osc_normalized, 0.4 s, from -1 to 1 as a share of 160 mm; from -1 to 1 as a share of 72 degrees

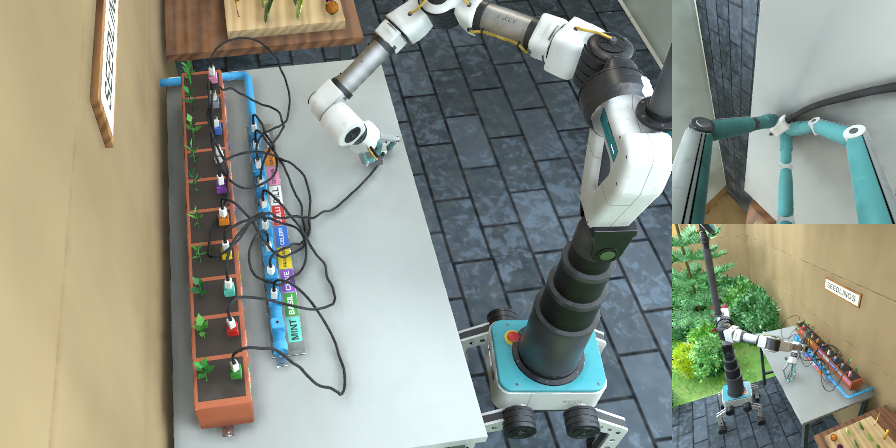R 460 -388 810, -38 -49 -78, 92 -12 -37, 7, tips 0 -13 198, 0 8 195, -6 7 197. Base. Camera 591 1044 2294, 0 -62 -78, -100 0 0

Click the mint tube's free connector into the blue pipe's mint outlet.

[0.002, 0.002, 0.087, 0.002, 0.098, 0.083, 0.53, 0.000, 0.000, 0.000, 0.021, 0.000, 0.020, 0.000, 0.000, 0.000, 0.000, 0.000, 0.000]
